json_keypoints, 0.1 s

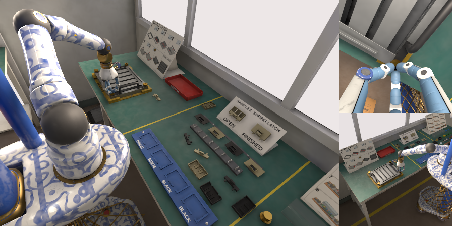R 309 448 62, 1 1 -100, 6 -100 -1, 5, tips 0 -11 147, 9 5 147, -9 5 146. Base. Camera 80 -443 677, 44 61 -66, 84 -54 6
{"arm": {"points": [308.5, 447.5, 181.9, 308.8, 460.7, 61.9, 310.2, 435.6, 61.8], "thumb": [0.0, -10.7, 146.6], "index": [9.4, 4.9, 146.6], "middle": [-8.9, 5.3, 146.5]}, "base": [0.0, 0.0, 0.000]}

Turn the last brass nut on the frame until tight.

{"arm": {"points": [308.3, 448.0, 179.1, 308.6, 464.9, 59.2, 310.2, 431.7, 59.1], "thumb": [0.0, -15.2, 148.0], "index": [10.8, 8.8, 148.2], "middle": [-12.0, 6.3, 147.5]}}
